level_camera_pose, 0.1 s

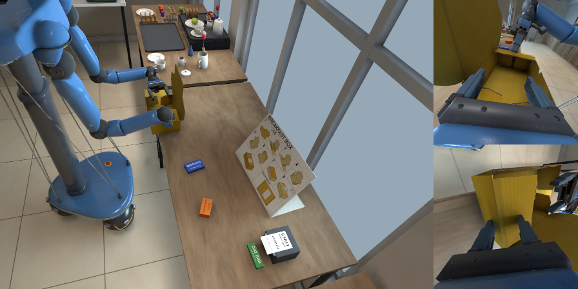R -176 1104 1190, -6 77 64, -32 -62 72, 50. L -236 1100 1391, 42 15 -89, -91 2 -42, 87. Base. Camera 1971, 7 73 68, 100 -9 0
R456776548494577564468438572050 L441775598542515411409502458087 B500500500

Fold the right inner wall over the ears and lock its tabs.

R457778549507587548464457583048 L441778598542516411409500458088
